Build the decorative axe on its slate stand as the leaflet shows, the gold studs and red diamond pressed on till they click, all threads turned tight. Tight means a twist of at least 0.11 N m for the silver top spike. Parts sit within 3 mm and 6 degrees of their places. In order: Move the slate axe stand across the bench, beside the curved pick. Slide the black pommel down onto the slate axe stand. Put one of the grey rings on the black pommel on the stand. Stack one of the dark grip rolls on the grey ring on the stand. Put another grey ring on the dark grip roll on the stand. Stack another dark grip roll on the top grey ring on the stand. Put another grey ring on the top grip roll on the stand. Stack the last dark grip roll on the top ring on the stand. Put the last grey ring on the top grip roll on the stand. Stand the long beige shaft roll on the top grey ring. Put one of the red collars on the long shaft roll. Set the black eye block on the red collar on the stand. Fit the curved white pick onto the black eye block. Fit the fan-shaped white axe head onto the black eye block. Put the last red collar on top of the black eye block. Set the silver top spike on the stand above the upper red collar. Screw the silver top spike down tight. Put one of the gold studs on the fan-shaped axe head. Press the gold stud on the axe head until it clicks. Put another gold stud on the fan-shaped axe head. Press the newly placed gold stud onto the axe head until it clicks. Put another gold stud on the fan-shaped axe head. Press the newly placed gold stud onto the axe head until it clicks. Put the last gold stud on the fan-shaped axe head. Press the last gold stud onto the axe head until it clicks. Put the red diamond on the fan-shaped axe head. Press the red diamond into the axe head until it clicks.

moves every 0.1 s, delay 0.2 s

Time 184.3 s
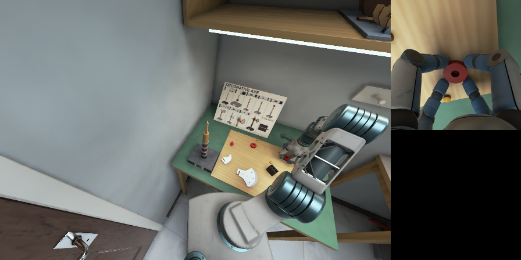C550 R649684349500600501600500504037t500473658i528500658m500528658r472500658e615567312

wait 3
R500496500
R499488500
R493476500500501500500
R485467500
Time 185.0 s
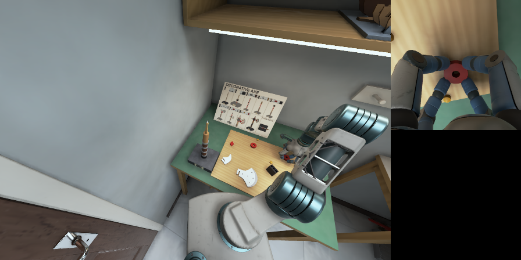C550 R649683349500600501600500504034t500474657i527500657m500527657r473500657e614566311

R473461500500502500500
R462458499499504500500
R454456497499504501500
R451456497499503501500
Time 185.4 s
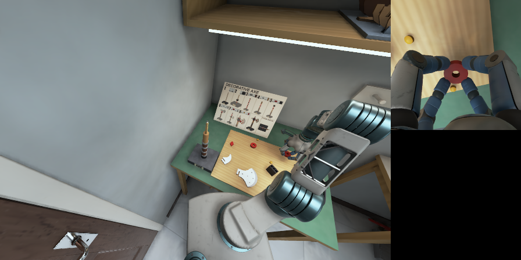C550 R641669349501600501600499502034t500474657i527500657m500527657r473500657e603556305

R451457496499503501500
R450457495
R450457494e469489465
R450458493
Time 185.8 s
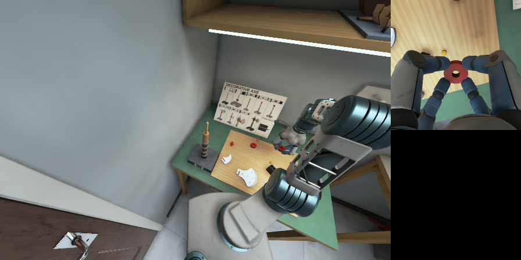C550 R621651348501600501600499497033t500474657i527500657m500526657r473500657e586548293

R450458493499499501500
R449458494499498501500
R448458493499497501500
R448459493499497501500
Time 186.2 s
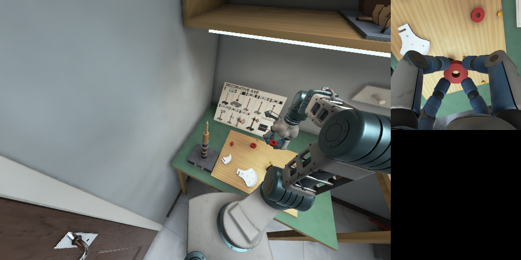C550 R600633345501600501600499498033t500474657i527500657m500526657r473500657e575546278

R448459494499496501500
R447460496499495501500e499506490
R447461497499494501500
R446462498499494501500
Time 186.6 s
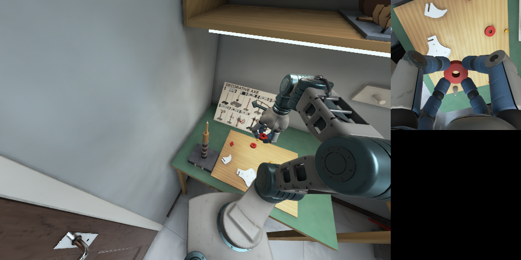C550 R578616343501600501600499503033t500474657i527500657m500526657r473500657e572549270

R444464500499494500500
R443468502499494500500
R441472505499494500500
R439476507499494501500
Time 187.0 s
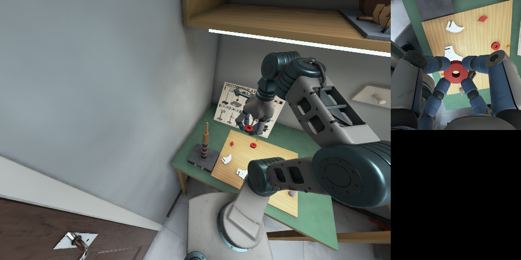C550 R556600342501600501599499511032t500475657i527500657m500526657r473500657e570550274

R438483512499494501500
R439491514499495501500
R448502515
R461510512500498500500
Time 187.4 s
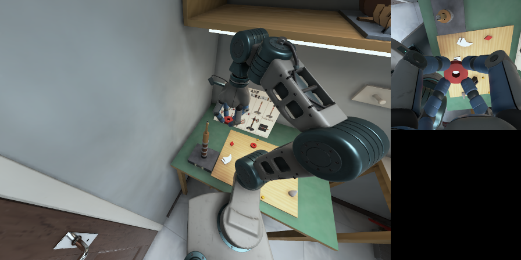C550 R531591346500600500598500519032t500475657i527500657m500526657r473500657e562548287

R478512508
R491510504
R497506501
hold
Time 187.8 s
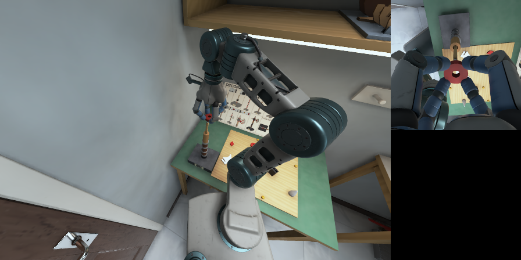C550 R517595350501600500598499522032t500475657i527500657m500525657r473500657e557547293

R500500500500500501500
hold
hold
hold
